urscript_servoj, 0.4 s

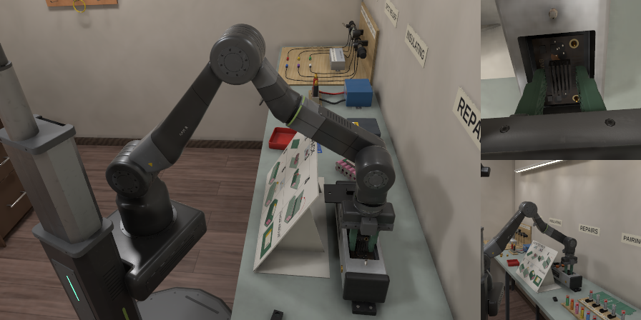R joints 71 51 69 0 60 -93, 193 -579 88, 0 0 -100, 38 -92 0, 32. Torso joints 443. Base. Camera -488 -692 787, 70 45 -56, 51 -86 -6
servoj([1.2352, 0.8833, 1.2059, 0.0036, 1.0529, -1.6286])
rq_move(181)
set_torso([0.443])
set_base([0.000, 0.000, 0.0000])

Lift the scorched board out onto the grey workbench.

servoj([1.2332, 0.8811, 1.2102, -0.0017, 1.0447, -1.6239])
rq_move(255)
